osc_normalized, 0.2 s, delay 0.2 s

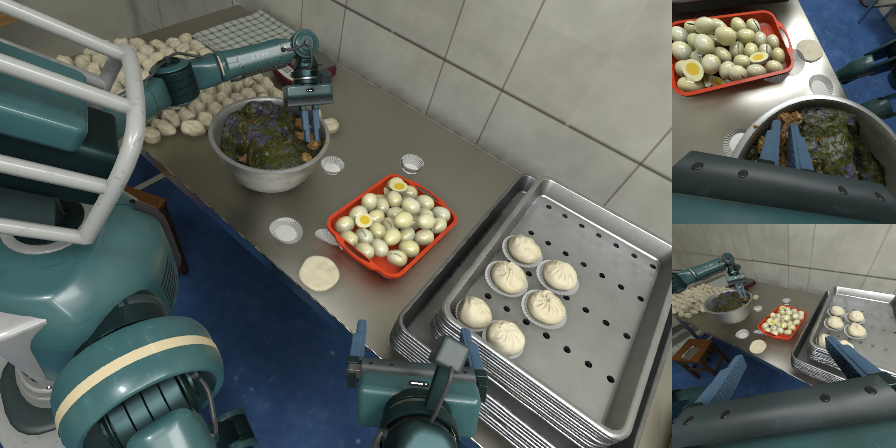R 330 -348 1183, 65 61 -45, 74 -66 17, 110. L 580 231 967, -18 -58 -79, -96 29 1, 11. Base. Camera 74 -453 1651, 44 47 -76, 82 -57 12

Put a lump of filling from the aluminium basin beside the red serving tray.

[0.000, 0.000, 0.000, 0.000, 0.000, 0.000, -1.00, 0.002, 0.002, 0.040, 0.000, 0.000, 0.000, 0.82, 0.000, 0.000, 0.000]
